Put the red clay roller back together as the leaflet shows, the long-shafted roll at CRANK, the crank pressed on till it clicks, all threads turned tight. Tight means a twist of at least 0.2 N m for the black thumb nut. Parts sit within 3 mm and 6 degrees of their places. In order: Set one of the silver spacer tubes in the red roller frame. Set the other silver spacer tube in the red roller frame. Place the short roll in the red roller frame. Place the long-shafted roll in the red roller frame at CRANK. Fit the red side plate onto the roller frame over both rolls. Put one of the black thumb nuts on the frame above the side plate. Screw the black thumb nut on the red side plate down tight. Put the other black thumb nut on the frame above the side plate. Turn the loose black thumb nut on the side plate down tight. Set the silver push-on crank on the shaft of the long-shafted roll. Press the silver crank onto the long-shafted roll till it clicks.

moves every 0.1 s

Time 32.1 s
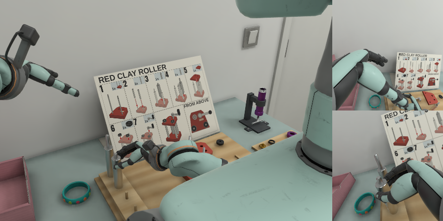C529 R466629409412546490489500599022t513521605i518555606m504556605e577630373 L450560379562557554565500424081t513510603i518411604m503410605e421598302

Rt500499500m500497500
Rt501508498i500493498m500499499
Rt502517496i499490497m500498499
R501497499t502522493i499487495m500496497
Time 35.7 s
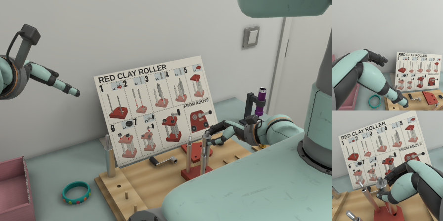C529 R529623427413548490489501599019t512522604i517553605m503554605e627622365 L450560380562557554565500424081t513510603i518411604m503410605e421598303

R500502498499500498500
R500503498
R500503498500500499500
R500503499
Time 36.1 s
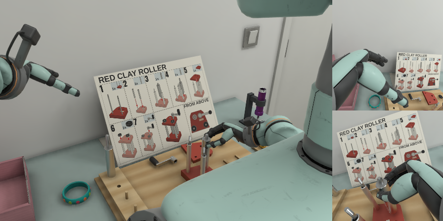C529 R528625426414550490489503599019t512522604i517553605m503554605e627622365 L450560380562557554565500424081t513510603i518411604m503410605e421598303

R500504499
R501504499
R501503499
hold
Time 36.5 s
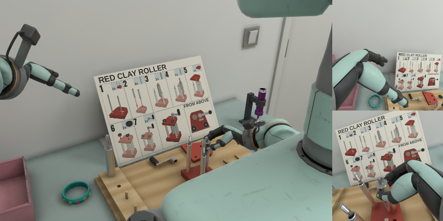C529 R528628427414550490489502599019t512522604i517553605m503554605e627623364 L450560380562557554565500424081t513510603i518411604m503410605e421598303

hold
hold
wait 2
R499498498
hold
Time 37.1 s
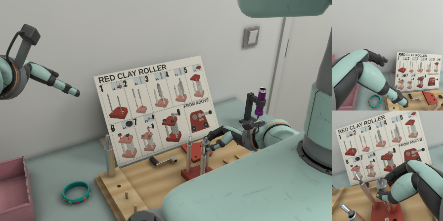C529 R528628426414550490489503599019t512522604i517553605m503554605e626623364 L450560380562557554565500424081t513510603i518411604m503410605e421598303

hold
Rt503518495i500488496
Rt501508498i500494498m500497499
Rt500499500i500501500m500501500
hold
Rt500499500i500502500m500502500
R502497499t500498500i500502500m500502500
R510493500t500496500i500504500m500504500
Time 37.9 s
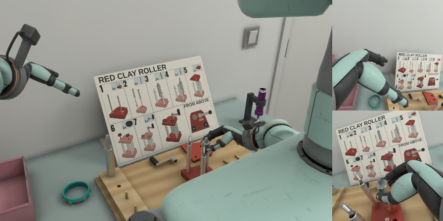C529 R528628426414550490489503599024t512520605i517556606m503557605e627623364 L450560379562557554565500424081t513510603i518411604m503410605e421598303

R516489500t501498500m500502500
R510484500500501501500t501494500i500508500m500507500
R498481499500503501500i500508500m500507500
R478482497501504500500
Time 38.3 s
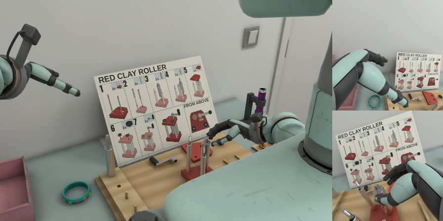C529 R532622427413549491492503600036t512514605i517563606m503563605e629620365 L450560379562557554565500424081t513510603i518411604m503410605e421598303

R460484495501504501500
R453485494501505501500
R453485494501506501500
R454485494501505501500
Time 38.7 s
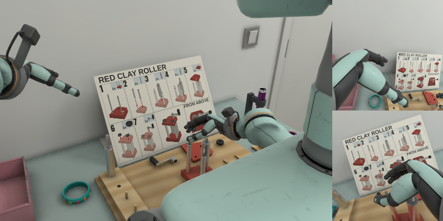C529 R512615424412548499499501600041t512513604i517566606m503566605e607630368 L450560380562557554565500424081t513510603i518411604m503410605e421598303

R455485493500505501500
R455488493500505501500
R454492494501505501500e453500505
R454501494501505501500e468494514
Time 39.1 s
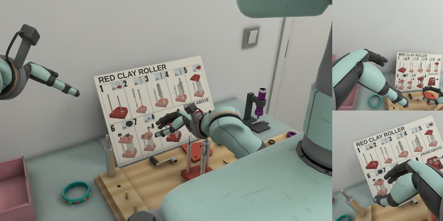C529 R492611421412547505507501600041t512513605i517566606m503566605e584633369 L450560379562557554565500424081t513510603i518411604m503410605e421598303

R457511494501505501500e479490519
R463520496501505501500e484491515
R468524496500504501500e486492513
R477521496500502500500e490492513
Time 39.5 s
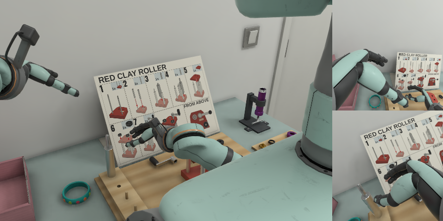C529 R474619419412546512514500599041t512513605i517566606m503566605e575629375 L450560379562557554565500424081t513510603i518411604m503410605e421598302

R486515498500502500500e495493512
R494507499
hold
hold
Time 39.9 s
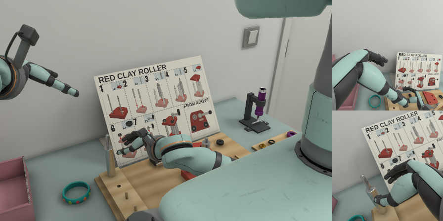C529 R469623418412546514516500599041t512513605i517566606m503566605e573627377 L450560379562557554565500424081t513510603i518411604m503410605e421598302

hold
R501499500
R500500500
R493503501
R486506502
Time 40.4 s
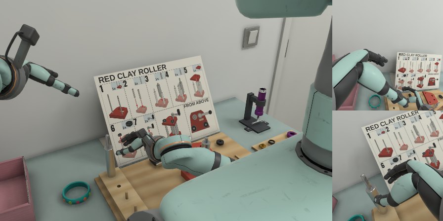C529 R468624419412546514516500599041t512513605i517566606m503566605e572627377 L450560379562557554565500424081t513510603i518411604m503410605e421598303

R484507503
R486507502t500504500i500497500m500497500
R488506502t500506500i500495500m500495500
R490504501i500494500
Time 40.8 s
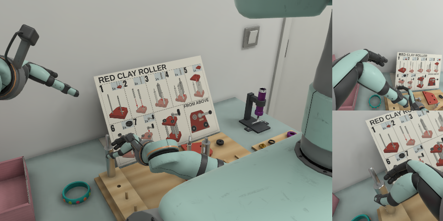C529 R461628420412546514516500599036t513515605i517564606m503563605e566626377 L450560379562557554565500424081t513510603i518411604m503410605e421598303

R495501500t500505500i500494500m500495500
Rt500504500i500494500m500495500
Rt500504500i500493500m500495500
Rt500504500i500493500m500495500
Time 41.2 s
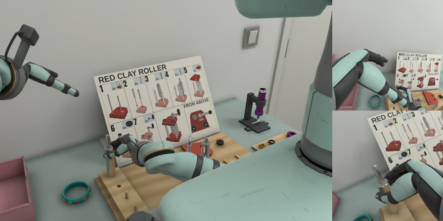C529 R459629420412546514516500599024t513521605i517557606m503557605e565625377 L450560379562557554565500424081t513510603i518411604m503410605e421598302

Rt500504500i500493500m500495500
Rt500501500i500497499m500499500
Rt501509498i500494498m501498499
Rt501516495i500490496m501497498
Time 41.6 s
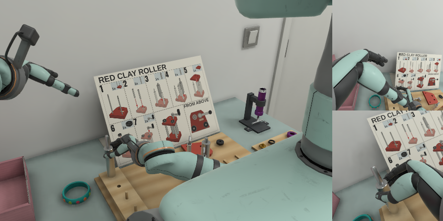C529 R459629420412546514516500599021t513521605i517554606m503555606e565625377 L450560379562557554565500424081t513510603i518411604m503410605e421598303

Rt502521493i500487495m500495497
Rm500494498
R502498500i499486495m500493498
hold
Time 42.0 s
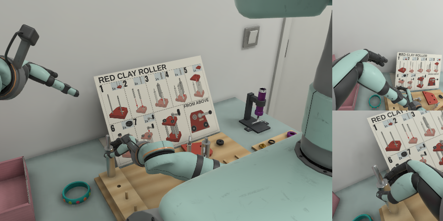C529 R459629420412546514516500599019t513523604i518553605m503555605e565625377 L450560379562557554565500424081t513510603i518411604m503410605e421598302

R502498500
hold
hold
R502487499e500496506
R504476497
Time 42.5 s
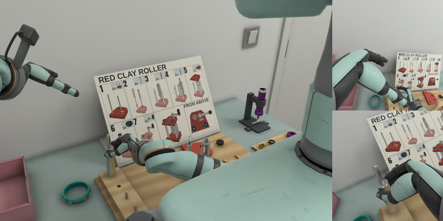C529 R459627420412546514516500599019t513523604i518553605m503555605e565625378 L450560379562557554565500424081t513510603i518411604m503410605e421598302

R512477486500503500500
R522483473500506500500
R529488464501508500500e509518468
R534492461501510501500e512518463
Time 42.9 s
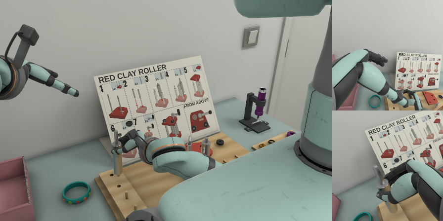C529 R468620410414546521523500597019t512523604i518553605m503555605e568630369 L450560379562557554565500424081t513510603i518411604m503410605e421598302

R539494465500511501500e514517460
R543496472500512500500e516515462
R547497481500513500500e520512466
R550498489500514500500e523509469
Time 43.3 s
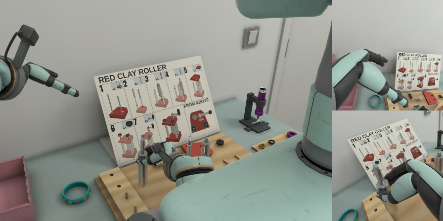C529 R487618399418546535540500592019t512523604i518553605m503555605e577637353 L450560379562557554565500424081t513510603i518411604m503410605e421598303

R552499493500515500500e525506472
R553499495500515500500e525504474
R552499497500514500500e526502475
R552499497500514500500e526500476
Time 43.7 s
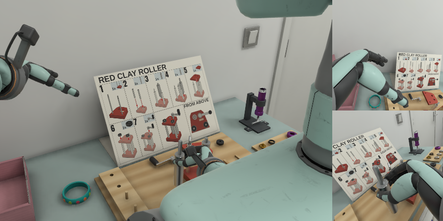C529 R511618398428546552558501581019t512523604i518553605m503555605e589639342 L450560379562557554565500424081t513510603i518411604m503410605e421598303

R553499497500515500500e526499476
R552500498500515500500t504519494e524497476
R550499503500516500500e519496479
R544499512500517500500e509497486
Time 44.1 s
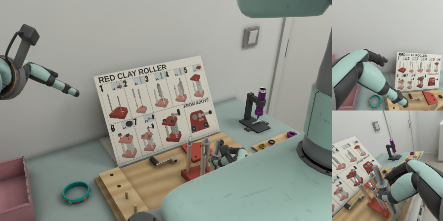C529 R534618400441546566575501566019t513523604i518553605m503555605e600637332 L450560379562557554565500424081t513510603i518411604m503410605e421598303

R525499528501515499500e488502504
R505499541501513499500e469506520
R491502539500510500500e465504524
R485505530500507500500e471501520
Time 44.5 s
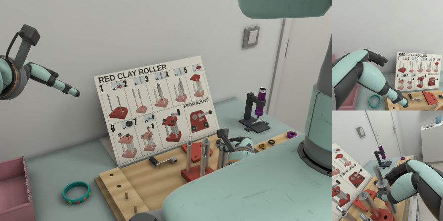C529 R538619415455546576586500551019t513522604i518553605m503555605e591639338 L450560380562557554565500424081t513510603i518411604m503410605e421598303

R485508516500504500500e481500512
R488509503
R494505499
hold
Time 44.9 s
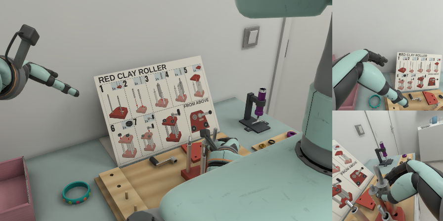C529 R532623420458546578588500548019t513522604i518553605m503555605e586639341 L450560379562557554565500424081t513510603i518411604m503410605e421598303

hold
hold
hold
hold
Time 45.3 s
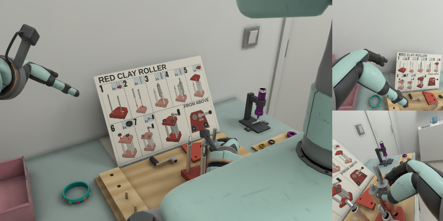C529 R532623420457546578588500548019t513522604i518553605m503555605e586639341 L450560380562557554565500424081t513510603i518411604m503410605e421598303

R501499499
R500499499499500499500
R500499499498500499500
R500500500498500499500
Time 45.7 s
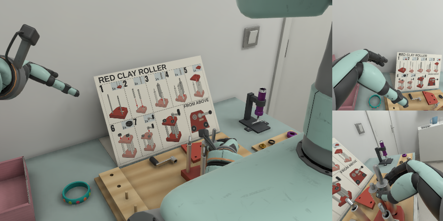C529 R532624420458548577588500548019t513522604i518553605m503555605e585639341 L450560379562557554565500424081t513510603i518411604m503410605e421598303

R501501500
R501502499499500499500
R501503499
R501504499
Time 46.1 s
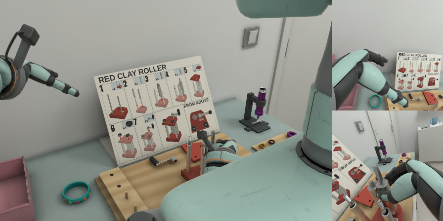C529 R532626420459550576588499548019t513522604i518553605m503555605e584639340 L450560379562557554565500424081t513510603i518411604m503410605e421598303

R501504499
R501504499
R501504499
R501502499t502520494
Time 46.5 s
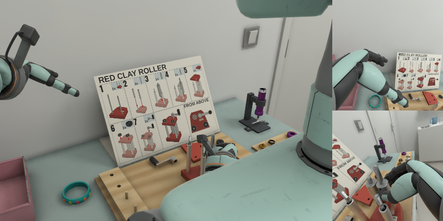C529 R532628420459550576588499548019t513522604i518553605m503555605e586639340 L450560379562557554565500424081t513510603i518411604m503410605e421598303

hold
hold
Rt501512497i500492498m500496499
R501498500t500502500i500499500m500499500
Rt500499500i500501500m500501500
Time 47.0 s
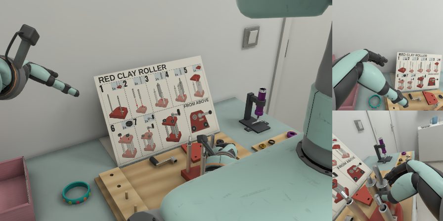C529 R532628420459550576588499548021t513521605i518554606m503555606e586639340 L450560379562557554565500424081t513510603i518411604m503410605e421598303

Rt500499500i500501500m500502500
Rt500499500i500502500m500502500
Rt500498500i500502500m500503500
Rt500494500i500508500m500506500
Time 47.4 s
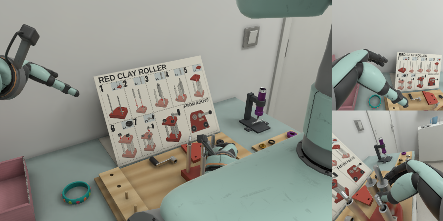C529 R532628420459550576588500548025t513519605i518557606m503558606e586639340 L450560379562557554565500424081t513510603i518411604m503410605e421598303

Rt500495500
Rt500497500
hold
R502497497
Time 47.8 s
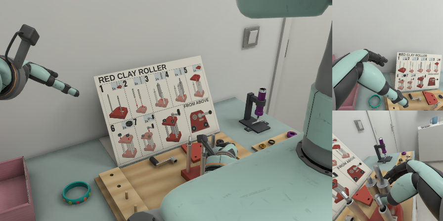C529 R532628420459550576588499548035t513516605i518563606m503563606e586639340 L450560379562557554565500424081t513510603i518411604m503410605e421598303

R506493489
R510489483500499500500e509500491
R513487486499495498500
R515488493499490496500
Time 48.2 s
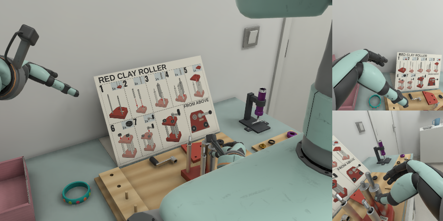C529 R536623414455551573585498553035t513515605i518563606m503563606e590639337 L450560379562557554565500424081t513510603i518411604m503410605e421598303

R513492501499485495500
R511495508498483494500
R510497511497483494500e533493521
R509497512498483494500e535490523
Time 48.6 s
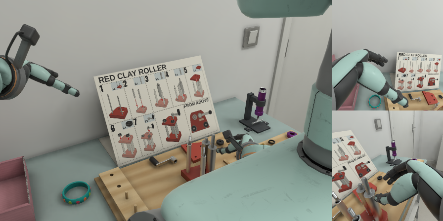C529 R540622417443558558568493573035t513515605i518564606m503563606e604637343 L450560379562557554565500424081t513510603i518411604m503410605e421598303

R509496512498483494500e535488523
R509496512498483494500e534485523
R509497512498483494500e535481524
R509497512498483494500t500498500i500501500m500502500e536477525
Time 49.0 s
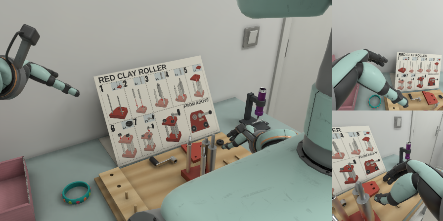C529 R543622423436565541546490588035t513515605i518564606m503563606e619630354 L450560379562557554565500424081t513510603i518411604m503410605e421598303

R508497512498483494500t500493500i500507500m500508500e535472525
R508497512498483494500t500488500i500512500m500513500
R508497512497483494500t500484500i500516500m500516500
R508497512497483494500t500482499i500517499m500517499
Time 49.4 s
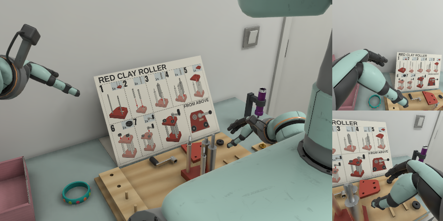C529 R546621428435573521520490597063t513502605i518578606m503578606e633617366 L450560379562557554565500424081t513510603i518411604m503410605e421598303

R508496512498483494500t500482497i500517497m500518498
R507497512498483494500
R506498512499483494500i500506497
R505498511499482494500
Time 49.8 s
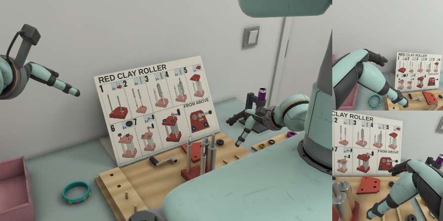C529 R548621433439579502492491599081t512487602i518591603m503592604e643600375 L450560380562557554565500424081t513510603i518411604m503410605e421598303

R504498510499482494500i500501499
R503499510500483494500
R501500510501483494500
R500501510501483494500
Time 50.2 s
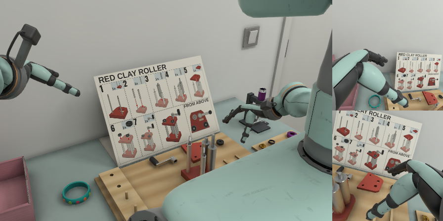C529 R549622438448585487465493593081t513487602i518589604m503593604e645584383 L450560380562557554565500424081t513510603i518411604m503410605e421598303

R499501510502483495500
R498501509503482495500
R496502507503482495500
R495503507504483496500
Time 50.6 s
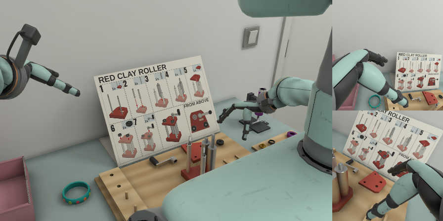C529 R548623442459589479441492580081t513487602i518589604m503593604e641579390 L450560380562557554565500424081t513510603i518411604m503410605e421598303

R494504507505483496500
R492506506505482496500
R491506505505482496500
R490506504506483497500
